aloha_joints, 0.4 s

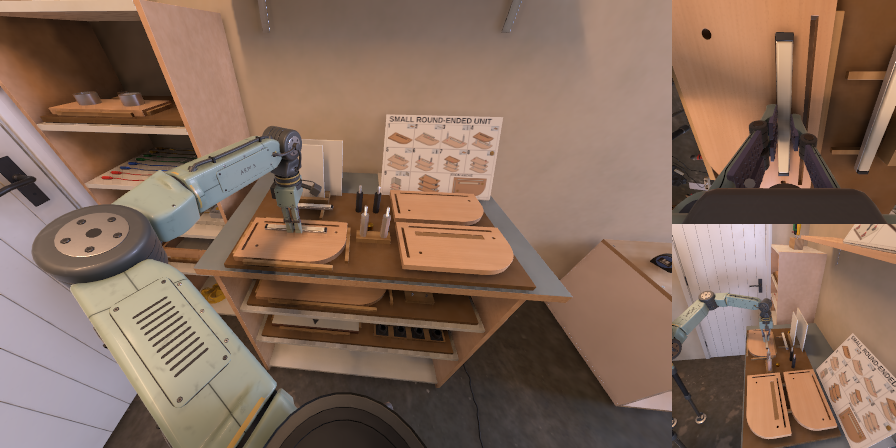R joints -65 109 90 89 -109 -90 -114, 742 175 56, 0 0 -100, 100 -1 0, 16. Torso joints 599. Base. Head 5 40. Camera 239 7 489, 77 7 -64, 9 -100 0
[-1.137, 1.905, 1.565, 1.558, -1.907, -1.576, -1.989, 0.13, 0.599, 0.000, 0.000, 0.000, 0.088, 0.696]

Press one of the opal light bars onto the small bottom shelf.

[-1.140, 1.905, 1.560, 1.563, -1.907, -1.578, -1.991, 0.24, 0.598, 0.000, 0.000, 0.000, 0.087, 0.696]
